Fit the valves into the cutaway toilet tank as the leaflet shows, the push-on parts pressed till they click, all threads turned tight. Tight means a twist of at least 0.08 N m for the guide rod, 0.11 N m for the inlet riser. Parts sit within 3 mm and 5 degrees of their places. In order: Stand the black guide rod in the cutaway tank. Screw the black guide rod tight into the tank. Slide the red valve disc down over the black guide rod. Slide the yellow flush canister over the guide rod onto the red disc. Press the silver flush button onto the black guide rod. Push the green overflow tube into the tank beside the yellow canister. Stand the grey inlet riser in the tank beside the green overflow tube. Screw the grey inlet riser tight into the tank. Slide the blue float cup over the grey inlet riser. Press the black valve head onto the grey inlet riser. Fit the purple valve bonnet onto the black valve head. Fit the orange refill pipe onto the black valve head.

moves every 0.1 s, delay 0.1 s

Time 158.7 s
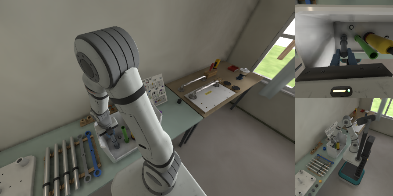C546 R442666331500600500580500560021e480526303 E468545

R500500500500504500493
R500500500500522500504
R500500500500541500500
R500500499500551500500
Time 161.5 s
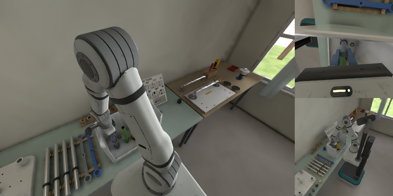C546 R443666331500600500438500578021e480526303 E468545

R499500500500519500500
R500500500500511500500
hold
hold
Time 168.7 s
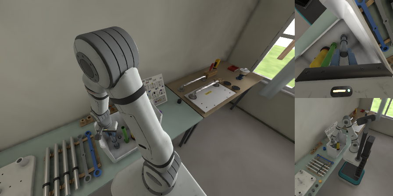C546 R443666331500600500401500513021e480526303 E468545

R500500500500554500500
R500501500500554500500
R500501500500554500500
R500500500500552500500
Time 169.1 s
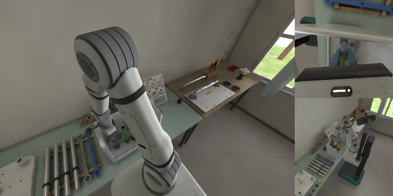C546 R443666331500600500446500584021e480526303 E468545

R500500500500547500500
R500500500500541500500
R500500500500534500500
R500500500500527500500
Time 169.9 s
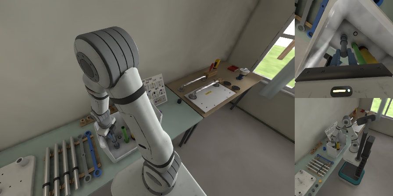C546 R443666331500600500534500594021e480526303 E468545

hold
R500500500500501500514
hold
hold
R500500500500500500500
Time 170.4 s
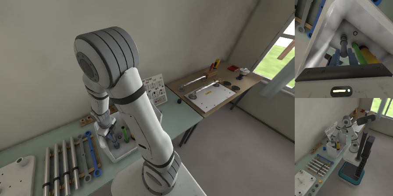C546 R443666331500600500534500594029e480526303 E468545

hold
hold
R500495500
R500486500
R500474500500495500540
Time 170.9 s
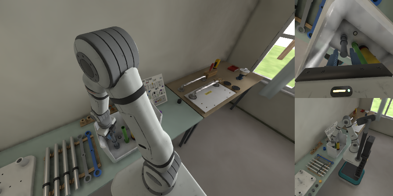C546 R443666331500600500534500594035e481526303 E468545

R500461500500486500540
R499453503500475500540
R496450508500468500535
R492452515500464500500
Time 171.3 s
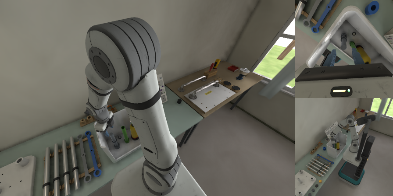C546 R442651332500600500515500599052e492521295 E468545

R487457524500462500500
R483466533500463499500
R478477541500466499500
R476488544500466500500
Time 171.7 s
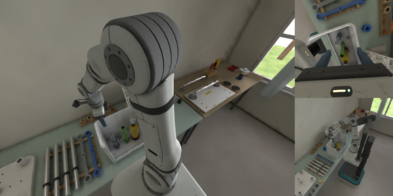C546 R437632342500600500462500593078e496520292 E468545

R476497544500465500500
R479505541500463500500
R481512536500462500500
R484519531501462501500
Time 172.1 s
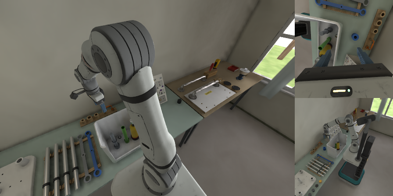C546 R428630360500600500421501562078e487525304 E468545

R486525526501462501500
R488530521501462500500
R490535518500462500500
R492539515500462500500
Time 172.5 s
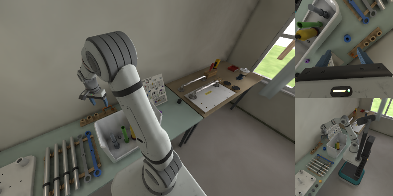C546 R422640372500600500401500510078e477532315 E468545

R494542513500462501500
R495545510501461501500
R496548508501462500500
R497551505501462500500
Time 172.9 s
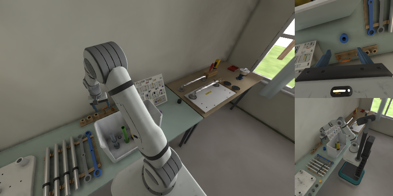C546 R419661378500600500414500449078e467543327 E468545

R498552503500463500500
R499552502500464500500
R499551501500466500500
R500544500500471501500
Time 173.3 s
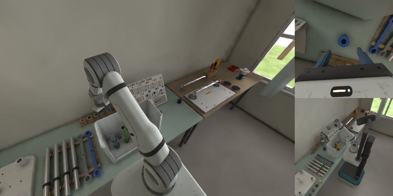C546 R418681379500600500447500415078e461552333 E468545

R500532500500479501500
R500518500501487500500
R500507500
hold
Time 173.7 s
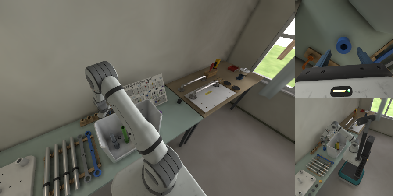C546 R418695379500600500477500403078e456561338 E468545

hold
hold
hold
R500507500
R500515500
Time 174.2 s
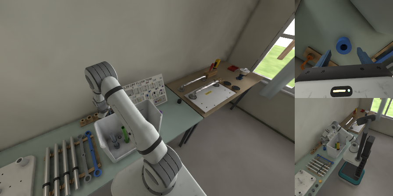C546 R418696379500600500478500402078e456561338 E468545

R500521500
R500522500
R500520500
R500517500
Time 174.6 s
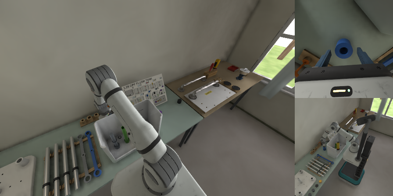C546 R418705379500600500478500402078e453568342 E468545

R500510500
hold
hold
R500500500500500500473
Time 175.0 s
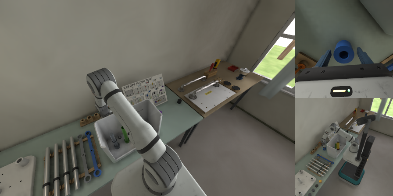C546 R418708379500600500478500402078e452570342 E468545

R500500500
hold
hold
hold
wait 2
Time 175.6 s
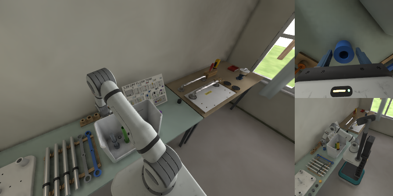C546 R418708379500600500478500402061e452570342 E468545

hold
hold
hold
R500500500500500501494
hold
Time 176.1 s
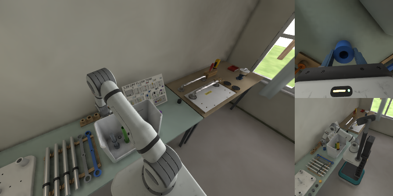C546 R418708379500600500478500402055e453570343 E468545

R500500500500500500500
hold
hold
hold
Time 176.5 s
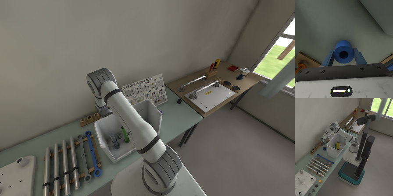C546 R418708379500600500478500402055e452570342 E468545

hold
R501491500
R501480500500499500500
R500465499500497500500
R500455499500495500500
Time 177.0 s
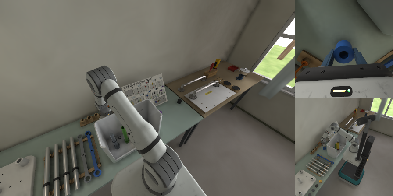C546 R419703379500600500479500402055e454567341 E468545

R500449499500495500500
R501448499500494500500
R501447498499494500500
R502447496499494500500
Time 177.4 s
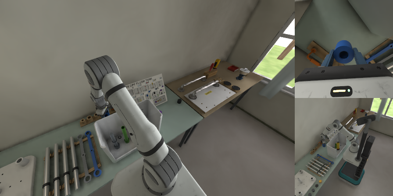C546 R419678379499600500488500401055e462550332 E468545

R504448494500493500500
R505449492500492499500
R506449489500492499500
R507450486500492500500
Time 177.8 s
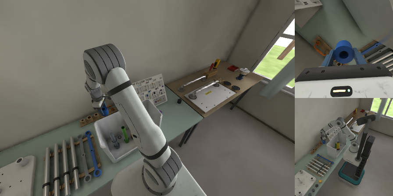C546 R420656375500600500499500400055e471538322 E468545

R510451481500491500500
R512454477499491500500
R514458472499490500500
R517463468500489500500
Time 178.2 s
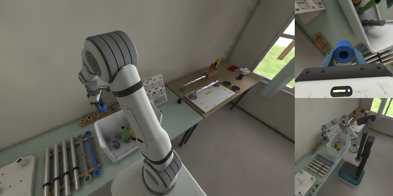C546 R424638368500600500511500401055e479530313 E468545

R520470462500489499500
R522478458500489499500
R523487456499489500500
R524496455499488500500
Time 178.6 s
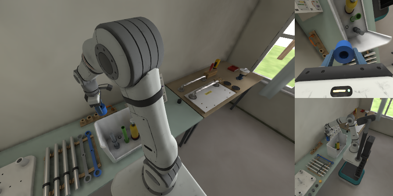C546 R433627351500600501527501404055e492522298 E468545

R523510458499487500500
R519525463500487500500
R513537474500489499500
R508542485500491499500
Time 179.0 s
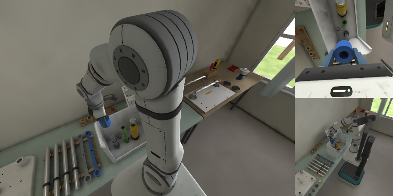C546 R441635333500600500546500411055e500519288 E468545

R503537494499494500500
R501526498
R501512499500499500500
R501503500
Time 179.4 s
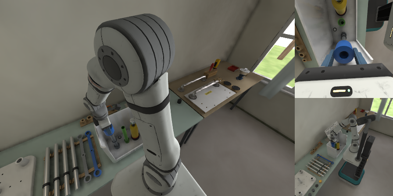C546 R443647331500600500551499414055e494520292 E468545

hold
hold
hold
hold
R500507500
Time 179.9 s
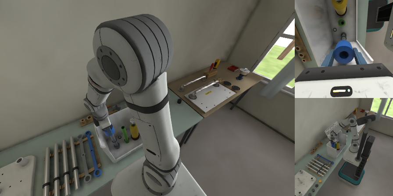C546 R443647331500600500551500414055e494520292 E468545

R501514500
R501517501
R501516501
R501514500
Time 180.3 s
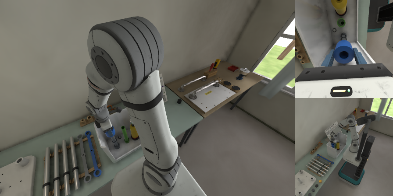C546 R443653331500600500551500414055e491522295 E468545

R500514499
R500520500
R500527500
R500534500
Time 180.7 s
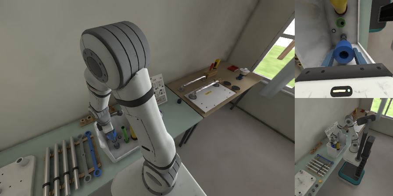C546 R443661331500600500551500414055e486524299 E468545

R500537500
R500530500
R500521500
R500514500
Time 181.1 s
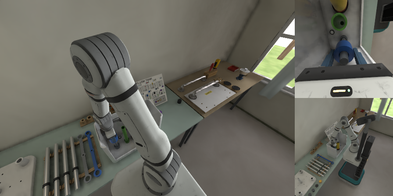C546 R443675331500600500551499414055e473531308 E468545

R500510500
R500505500
hold
R500500500
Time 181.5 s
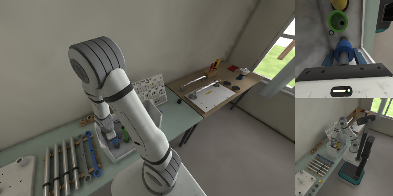C546 R443678331500600500551500414055e471533310 E468545

hold
hold
hold
R500499500500500500514
hold
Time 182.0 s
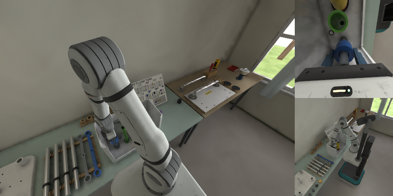C546 R443678331500600500551500414055e471533310 E468545

hold
hold
hold
hold
R501495500
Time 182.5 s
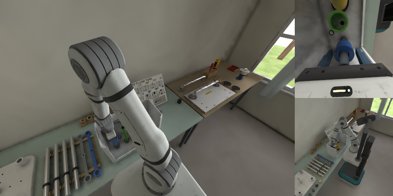C546 R443678331500600500551500414069e471533310 E468545

R501485500
R500473500
R500462499
R501455500500501500495
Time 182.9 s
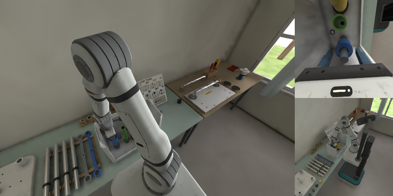C546 R443668331500600500551500414069e479527304 E468545

R503450501500504500500
R510452507500510500500
R520457517500517500500
R530469526500523500500
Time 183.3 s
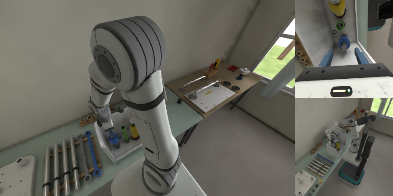C546 R446650334500600500542500409064e492521295 E468545

R538482532500526500500
R542492535500526499500
R544497536500527499500
R544499536500527499500
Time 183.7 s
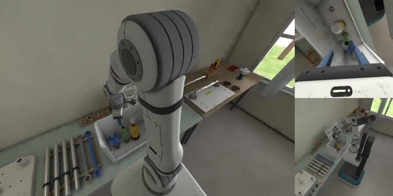C546 R462642347500600500506500400064e503519292 E468545

R544499536500526499500
R544499537500525499500
R544500537501525499500
R544499537501525499500
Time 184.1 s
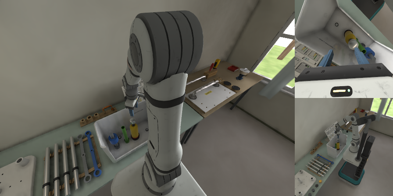C546 R481641362499600499468499405064e506520296 E468545

R544499537500524499500
R544499537500523500500
R544500537501522500500
R544499537501521499500
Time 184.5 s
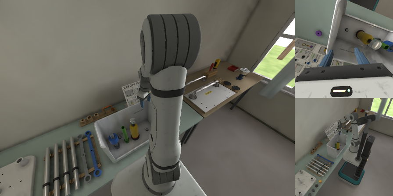C546 R500640377499600500438499422064e509521304 E468545

R544499537500520499500
R544499538500519499500
R545499537500518499500
R544499536500517499500
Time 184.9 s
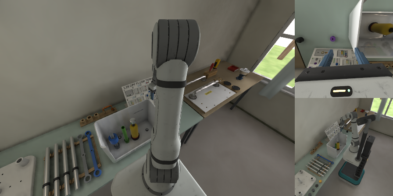C546 R519640392499600500418499443064e514525315 E468545

R544499536500517500500
R544499537501516500500
R544499537501516499500
R543500536500515499500
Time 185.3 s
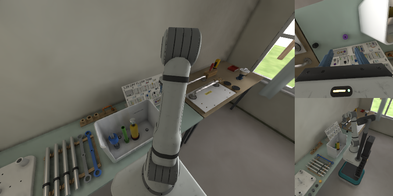C546 R538639407499600500406499465064e522531327 E468545

R543503536500515499500
R543508536501515500500
R542512536501515500500
R541517535500515500500
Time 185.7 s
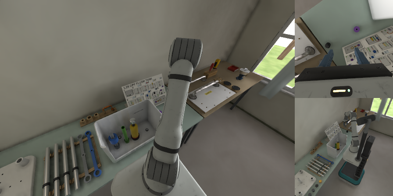C546 R557641422499600500401499486064e531541340 E468545

R540523533500515499500
R537530530501515499500
R533535527501514500500
R528541524500513500500
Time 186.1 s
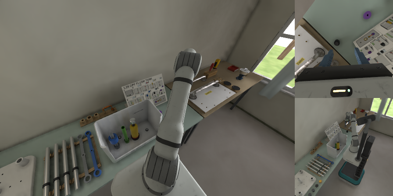C546 R574652436500600500400500509064e541557353 E468545

R524547521500513499500
R519551517501512499500
R514552513501511500500
R510553509501510500500
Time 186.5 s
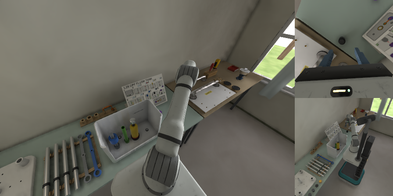C546 R584675444500600500404500529064e550582364 E468545

R506554506501509500500
R504547504500507499500
R502535502500505499500
R500521501
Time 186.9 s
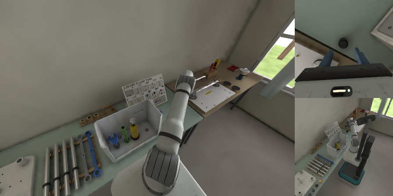C546 R586693446500600499408500538064e552594368 E468545

R500508500501501500500
R500501500
hold
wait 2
R500507499
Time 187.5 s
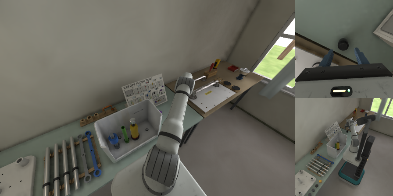C546 R586697446500600500408500540064e552597368 E468545

R500514499
R501519499
R501520500
R501521499
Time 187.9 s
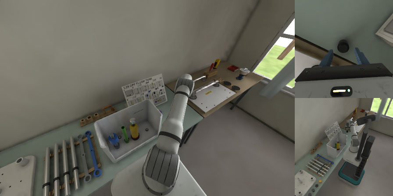C546 R586702445500600500408500540064e552601369 E468545

R500522499
R500520500
R500516500
R500509499
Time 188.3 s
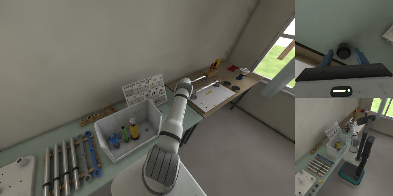C546 R586711445500600500408500540064e553608370 E468545

R501503500
hold
R500500500500500500460
R500499500500500500460
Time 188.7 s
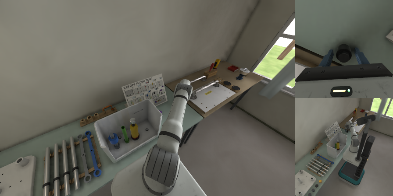C546 R587714445500600500408500540064e553610370 E468545

R500499500500500500460
hold
R500500499500500500460
R500500499500500500460
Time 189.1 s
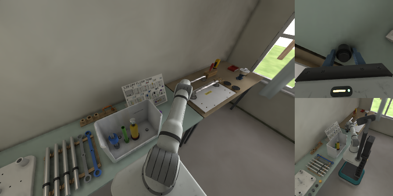C546 R587714445500600500408500540042e553610370 E468545

R500500500500500500490
R500500500500500500490
R500500500500500500490
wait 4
R500490500
R499478500
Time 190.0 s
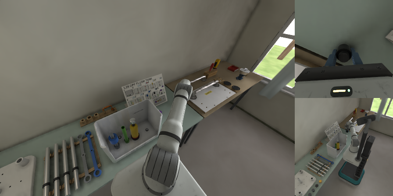C546 R587714445500600500408500540041e553610370 E468545

R499463499
R498454497
R496448496
R492446494499499501500
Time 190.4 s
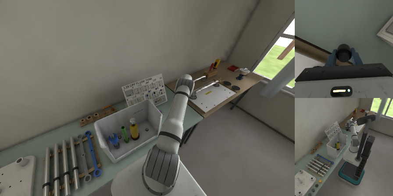C546 R586700445500600501408500540041e552598368 E468545

R489447491
R486448489500499500500
R483450485500498500500
R479452482
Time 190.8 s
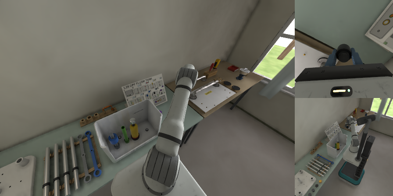C546 R581675441500600501408500539041e547573361 E468545

R476456479499497500500
R472459477499497500500
R468463474500496500500
R466467472500496500500
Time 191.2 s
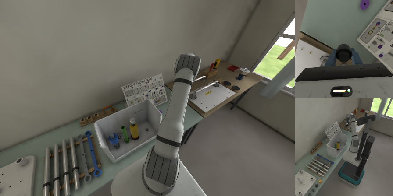C546 R572658433500600500406500535041e541559354 E468545

R464472470499495501500
R462476469499495501500
R461481468500494500500
R460484466500494500500
